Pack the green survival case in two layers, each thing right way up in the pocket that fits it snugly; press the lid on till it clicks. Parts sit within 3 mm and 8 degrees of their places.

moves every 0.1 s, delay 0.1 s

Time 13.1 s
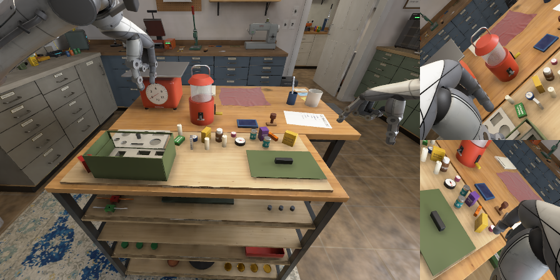C536 R604566351501600500456500590074t509490633i517612634m507547580r489543572e651535250 L461539365500600499476499403019t514474634i517426635m507453580r490456571e384537314 E503536

L551515512501505499500t500491499i500506499m500500499r500500499
L550515512501505499500t500499500i499499500m501500500r501500500
L550516512500505499500t500501500
L550517512500505499500m500500501
L549518512501505499500
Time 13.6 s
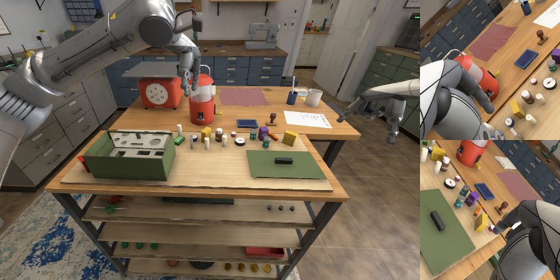C536 R603566351500600500456500590074t509490633i517612634m507547580r489543572e651535250 L492548373500600499467499406017t515473634i516426635m507453580r490456571e409540329 E503536

L549520512501505499500
L549521512501504499500
L548522512501504499500
L548523512501505500500
L547524512501505499500e541505505
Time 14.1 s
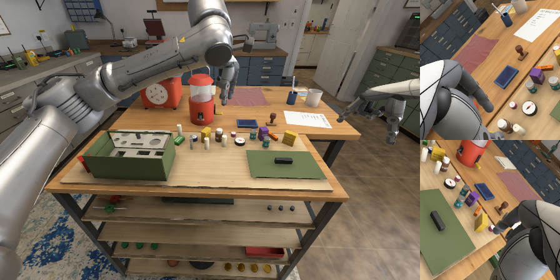C536 R603566351500600500456500590074t509490633i517612634m507547580r489543572e651535250 L516557379500600499460499408018t515474634i516425635m507453580r490456571e426544334 E503536

L546526511501504499500
L544528511501504499500
L543531511501504499500
L540535511501504499500
L536539510501504499500
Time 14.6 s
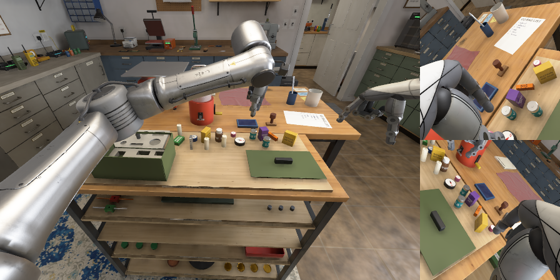C536 R603566351500600500456500590074t509490633i517612634m507547580r489543572e651535250 L541571385499600499453499412018t515474634i516425635m507453580r490456571e448549335 E503536

L530542508501504499500
L523543506501503499500
L513537504501502499500
L504528502
L498516501e501505500
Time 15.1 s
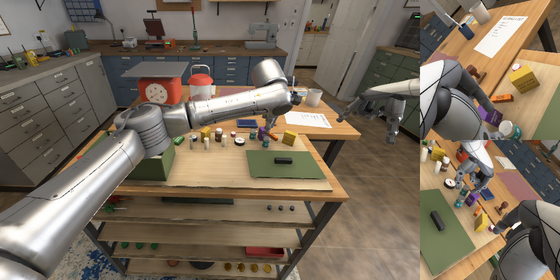C536 R603566351500600500456500590074t509490633i517612634m507547580r489543572e651535250 L556591389499600500447499415018t515474634i516425635m507453580r490456571e461559333 E503536

hold
hold
L499500499
hold
hold
L498501499
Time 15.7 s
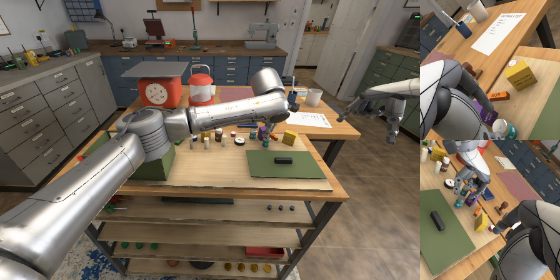C536 R603566351500600500456500590074t509490633i517612634m507547580r489543572e651535250 L556595390500600500447500415018t515474634i516425635m507453580r490456571e461561333 E503536

L497501498
hold
L498500499
hold
hold
hold
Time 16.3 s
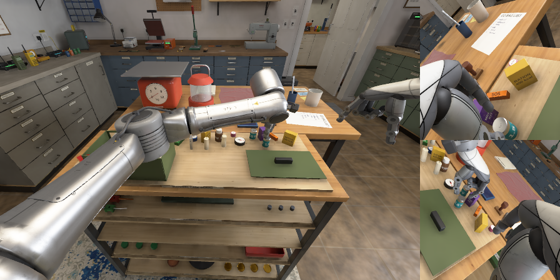C536 R603566351500600500456500590074t509490633i517612634m507547580r489543572e651535250 L556595390500600500447500415018t515474634i516425635m507453580r490456571e460561334 E503536

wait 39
L499505500
L499510500
L499512500
L499512499
L499511499
L499509499
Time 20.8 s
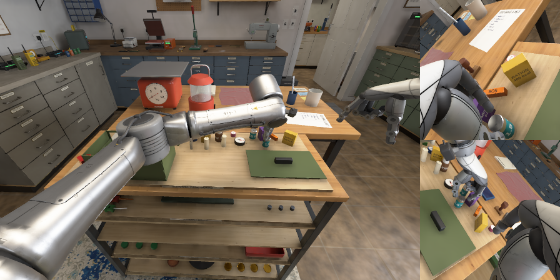C536 R603566351500600500456500590074t509490633i517612634m507547580r489543572e651535250 L556599390500600500447500415018t515474634i516425635m507453580r490456571e460564333 E503536

L499506499
hold
hold
L499500499500501500500t500499500i500501500
Lt501496500i500504500
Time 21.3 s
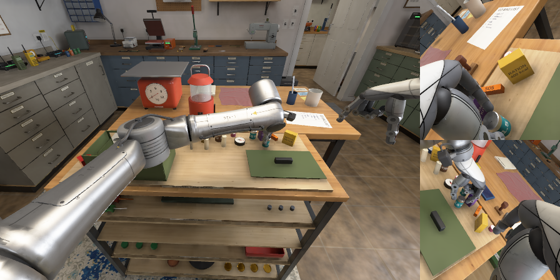C536 R603566351500600500456500590074t509490633i517612634m507547580r489543572e651535250 L556602390500600500447500415018t515474634i516425635m507453580r490456571e460565333 E503536

hold
Lt500496500i500504500
Lt500497500i500504500
Lt500497500i500504500
Lt500498499i500503499
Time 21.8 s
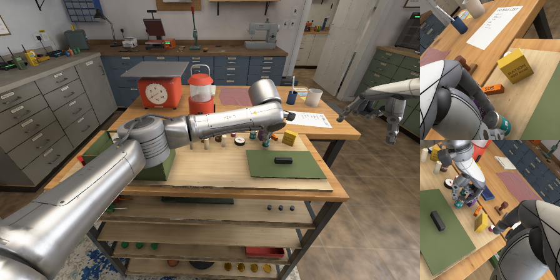C536 R603566351500600500456500590074t509490633i517612634m507547580r489543572e651535250 L556602390500600500446500416012t515470634i516430636m507453580r490456571e460565333 E503536

Lt500492498i501508498m500500498r500500498
Lt501485496i502514496m500500496r500500497
Lt501484495i502515495
L498498498t501483495i502516495m500500497r500500497
L498489498t501483495m500500497r500500497
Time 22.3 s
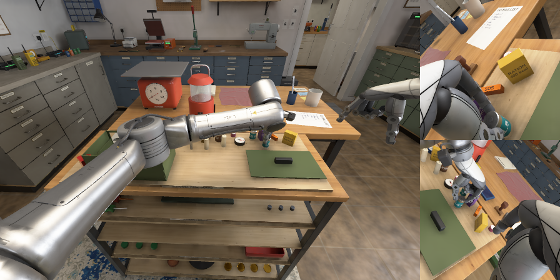C536 R603566351500600500456500590074t509490633i517612634m507547580r489543572e651535250 L556602390500600500446500416010t516468634i516432635m507453577r490456568e460565333 E503536

L498478499t501484496i503516495m500500497r500500497
L498464499t501484496m500500497r500500497
L494455498t501484495m500500497r499500497
L480454495t501484495m500500497r499499497e486471504
L466461491t501484495m500500497r500499497e470478505
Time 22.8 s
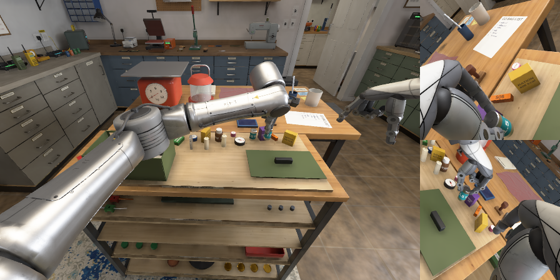C536 R603566351500600500456500590074t509490633i517612634m507547580r489543572e651535250 L554586390500600500446500416009t516468634i517431635m507453572r489456563e457555334 E503536

R498500499500500500500 L454469489t501484496m500500497r500499498e458486505
Re500505504 L449478488t501484496m500499498r500499498e455491504
L447484488t501484496m500499498r500498499e451493500
L446488487t502484495
L445490487t502484495
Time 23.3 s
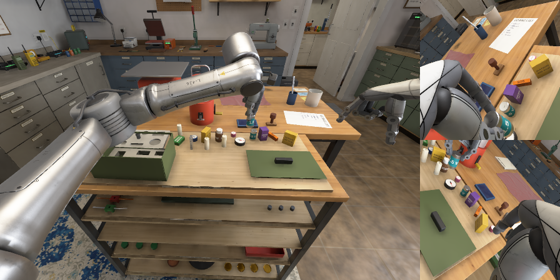C536 R603565351500600500455500590074t509490633i517612634m507547580r489543572e651535250 L530572384500600501447501415010t516468634i517431635m507452568r489454560e433551335 E503536

L443493486t502484495
L443496486t502484495
L443498487t502484495
L444500487t502484495
L444502487t502484495
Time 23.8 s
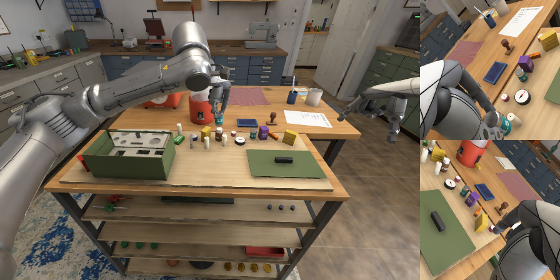C536 R603565351500600500455500590074t509490633i517612634m507547580r489543572e651535250 L502568378500600501447501415010t516468634i517431635m507452568r489453560e406553329 E503536

L444504486t502484495
L444505486t502484495e452500474
L444508487
L444510487
L445514487
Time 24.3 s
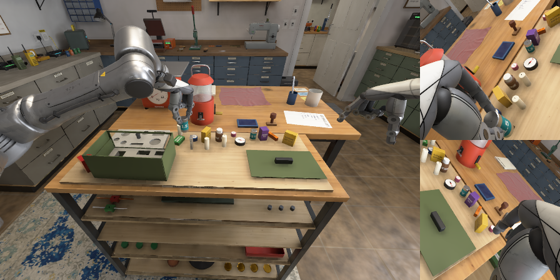C536 R604566351500600500455500590074t509490633i517612634m507547580r489543572e651535250 L473571371500600501446501416010t516468634i517431635m507452568r489453560e381556314 E503536

L446517487
L450524488
L455530489
L470536493
L484538496
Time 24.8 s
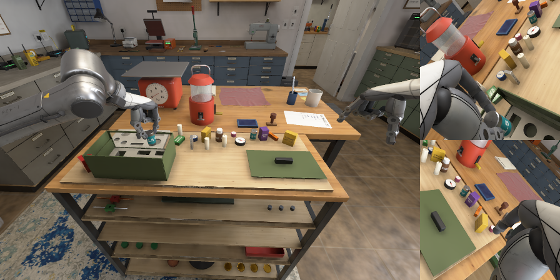C536 R604566351500600500455500590074t509490633i517612634m507547580r489543572e652535250 L450581366500600500446500416010t516468634i517431635m507452568r489453560e365559297 E503536

L495532498
L499523499
L500512499
hold
L500500499
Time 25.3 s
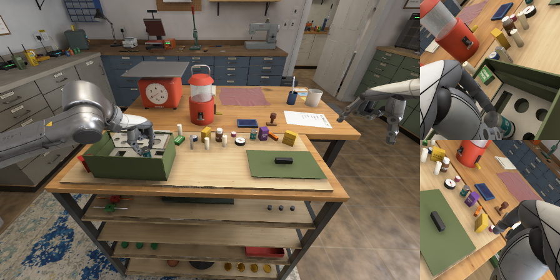C536 R604566351500600500455500590074t509490633i517612634m507547580r489543572e651535250 L445595365500600500446500416010t516468634i517431635m507452568r489453560e362565292 E503536

hold
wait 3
L501500499
hold
hold
hold
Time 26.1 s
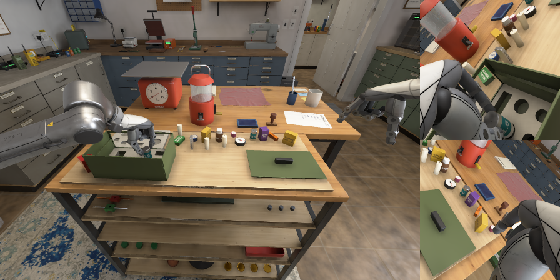C536 R604566351500600500455500590074t509490633i517612634m507547580r489543572e652535250 L446595365500600500447500416010t516468634i517431635m507452568r489453560e362565292 E503536

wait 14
L499502499501500500500
L499504500
L499504500501500500500
L500504500
L500504499
L499504499
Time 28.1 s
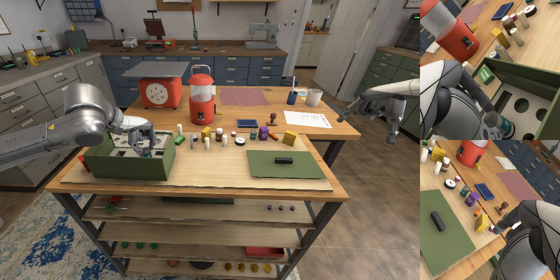C536 R604566351500600500455500590074t509490633i517612634m507547580r489543572e652535250 L446596365500600501446501416010t516468634i517431635m507452568r489453560e362567292 E503536

L499504499
L499504499
hold
hold
hold
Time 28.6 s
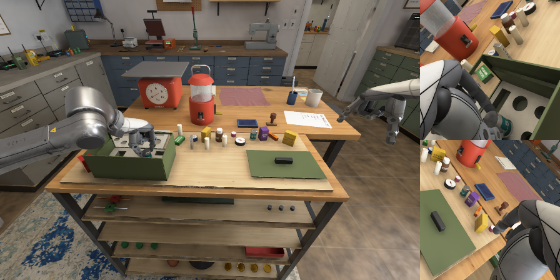C536 R604566351500600500455500590074t509490633i517612634m507547580r489543572e652535250 L446598365500600501446501416010t516468634i517431635m507452568r489453560e362567291 E503536

hold
hold
Lt504484495
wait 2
Lt504484495
Lt504484495
Lt505484495
Lt505484495
Lt505484495
Lt505484495
Lt505484495
Lt505484495
Lt505484495
Lt505484495
Lt505484496
Lt505484496
Lt505484495
L500501499t505484495
L500504499t505484495
L500507499500500501500t505484495
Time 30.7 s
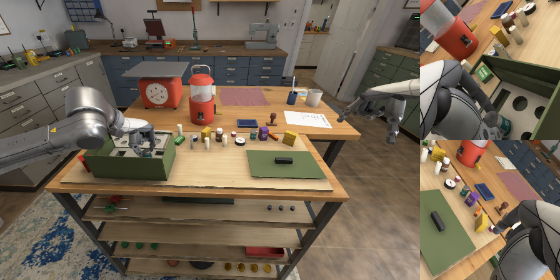C536 R604566351500600500455500590074t509490633i517612634m507547580r489543572e652535250 L446598365500600501447501416010t516468634i517431635m507452568r489453560e362568291 E503536

L500508499t505484495
L499508499t504487496i501513496
Lt501495499i500505499
Lt500501500i501500500
L500501499i501499500
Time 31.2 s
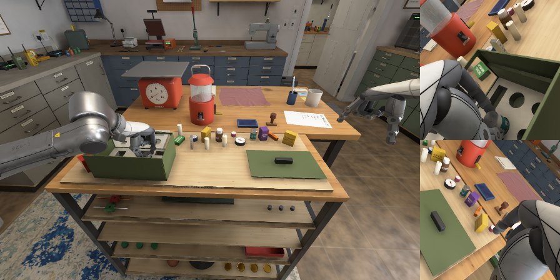C536 R604566351500600500455500590074t509490633i517612634m507547580r489543572e652535250 L446601365499600501446500416011t515468634i516431635m507452567r489453560e362569291 E503536

hold
Lt500501500i500499500
Lt500502500i500498500
Lt500503500i500497500
Lm500500501
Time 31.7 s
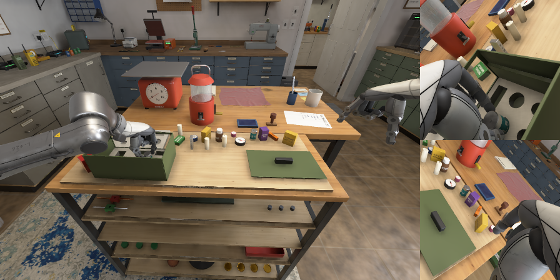C536 R604566351500600500455500590074t509490633i517612634m507547580r489543572e652535250 L446601365499600501446500416015t515471634i517428635m507452567r489453560e362569292 E503536

Lm500501506r500502505
L499500499t500499500i499501500m499501513r500503511
L499492499t500498500i499502500m499501511
L500481499t500492499i500507498m500500504r500501504
L500468500500499499500t500499500i499501500m500500502r500500502
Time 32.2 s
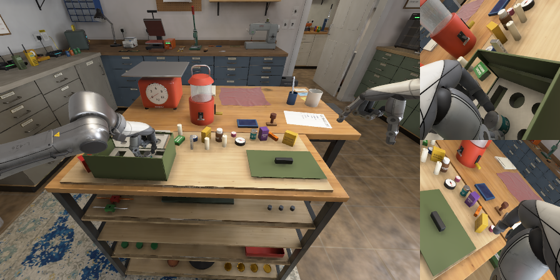C536 R604566351500600500455500590074t509490633i517612634m507547580r489543572e652535250 L446599365499600501447500416014t515471634i517428635m507453579r489456570e362567292 E503536

L501459503499499498500t500497499i500505499m500499500r500500501
L506461516496497496500t499502501i499498501m500500501
L512469532492495493500
L517481543490493490500m500500501
L518490548491493489500i500499500
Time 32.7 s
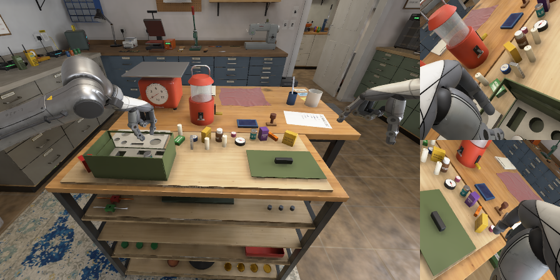C536 R604566351500600500456500590074t509490633i517612634m507547580r489543572e652535251 L449581374507600493451497413012t515470634i516429635m507453580r489456571e370561304 E503536

L518498549491492488500e535501534
L518504549492492488500
L518511549493491488500
L517518547493491488500
L515525542493492489500
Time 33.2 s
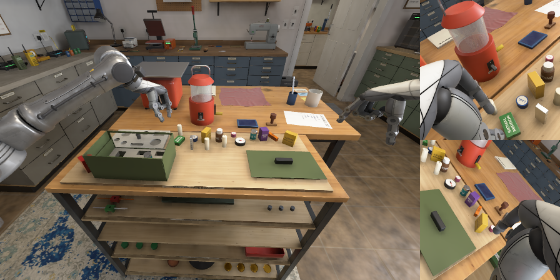C536 R604566351500600500456500590074t509490633i517612634m507547580r489543572e651535250 L460582400530593479463491408013t515470635i516429635m507453580r489456571e389564319 E503536

L513530535495493490500
L508531523497494493500
L502527511498495496500
L499517503
L499507500501499499500
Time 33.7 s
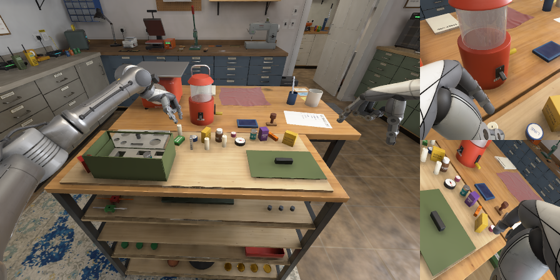C536 R604566351500600500456500590074t509490633i517612634m507547580r489543572e651535250 L466594412544586474470487406013t515470635i516429635m507453580r489456571e398570323 E503536

hold
hold
hold
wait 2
L498501498
hold
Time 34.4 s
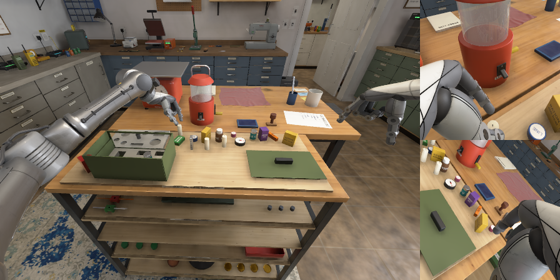C536 R604566351500600500455500590074t509490633i517612634m507547580r489543572e651535250 L466595413545586475471488405013t515470635i516429635m507453580r489456571e397572323 E503536

hold
L499500499
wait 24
L499507500
L499513501
L500516501
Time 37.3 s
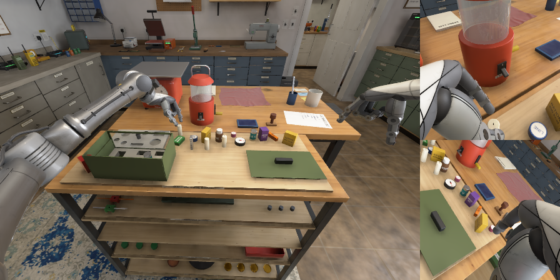C536 R604566351500600500455500590074t509490633i517612634m507547580r489543572e651535250 L465598413545586475471488405013t515470635i516429635m507453580r489456571e398573323 E503536

L500514499
L500509498
hold
L499500499
Lt501497500i500502500
Lt501494500i500505500
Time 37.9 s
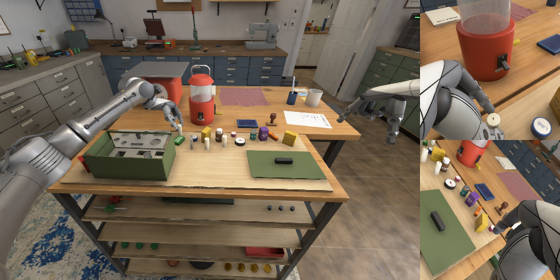C536 R604566351500600500455500590074t509490633i517612634m507547580r489543572e651535250 L466602413545586475471488405013t515470635i516429635m507453580r489456571e398575323 E503536

Lt501494500
Lt501495500i500505500
Lt500498499i500502499
Lt500493498i501508498m500500498r500500499
Lt501486495i502514495m500500496r500500497
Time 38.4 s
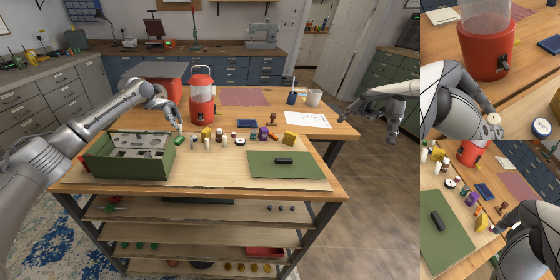C536 R604566351500600500455500590074t509490633i517612634m507547580r489543572e651535250 L465602413545586475471488405006t516465635i516433636m507453580r489456571e398575323 E503536

Lt502482494i503517494
L499499499t502483494m500500497r500500497
L499489499t502483495m500500497r500500497
L499477497t501484495m500500497r500500497
L498464491500502500500t501484495m500500497r500500497
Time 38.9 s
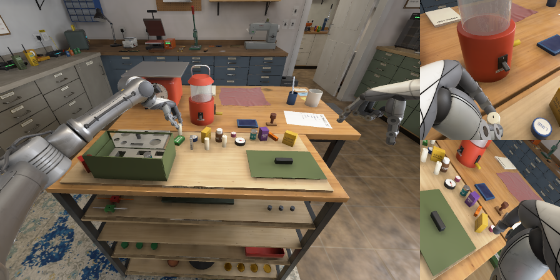C536 R604566351500600500455500590074t509490633i517612634m507547580r489543572e651535250 L465599413545586475471488405004t516464634i517434635m507453575r489456567e398573323 E503536

L497455483500504500500t501483494m500500497r500499497e493473501
L495454472500505500500t501483495m500500497r500499497
L493459462500505500500t501483495m500500497r500499497
L491469453500505500500t501483495m500500497
L491477448499506500500t501483494m500499497r500499498
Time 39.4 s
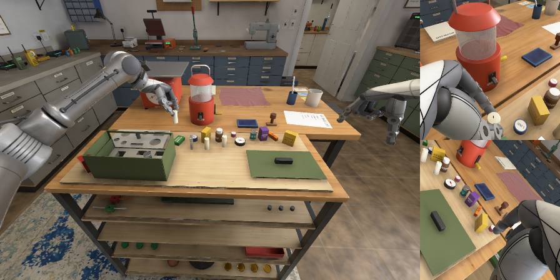C536 R604566351500600500455500590074t509490633i517612634m507547580r489543572e651535250 L463577400543586473464489407004t516464634i517434635m507452570r489455562e387563318 E503536

L490486444499507500500t501483494
L490493443499507499500t501483494r500498499
L490502442499507499500t501484494e469499471
Re500503504 L490511443499507500500t501484494e470500470
L491523448498507500500t501484495e474506470
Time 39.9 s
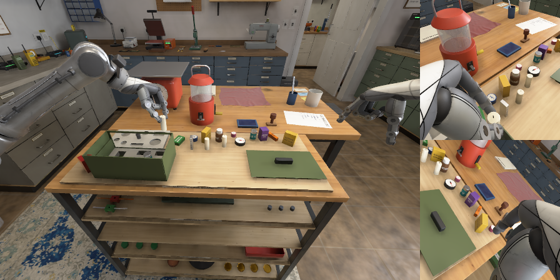C536 R604566351500600500455500590074t509490633i517612634m507547580r489543572e651535250 L459572374540586469456489411004t516463634i517434635m507451568r489453560e373564306 E503536

L493534455498507500500t501484495e478512472
L495541471499505499500t501484495
L497544485499503499500t501484495
L499535495t501484495
L500525498t501484495
